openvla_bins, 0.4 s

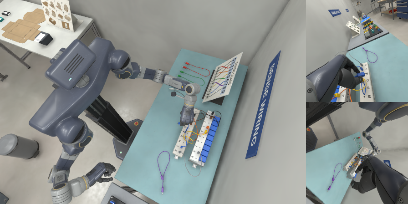R -203 359 831, 64 47 61, 27 -88 39, 14, tips 15 26 124, 15 68 125, 6 43 74, -10 40 66, -22 39 59. L 180 132 1054, -4 55 83, 18 -82 55, 2, tips 17 -33 124, 17 -56 126, 7 -45 63, -10 -43 56, -22 -42 51. Base. Camera 1222, -12 -43 -89

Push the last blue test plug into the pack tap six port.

128 128 128 128 128 128 38 128 128 128 128 128 128 128 128 128 128 128 128 128 128 128 177 87 95 118 171 118 1 128 128 128 128 128 128 128 128 128 128 128 128 128 128 128 128 128 128
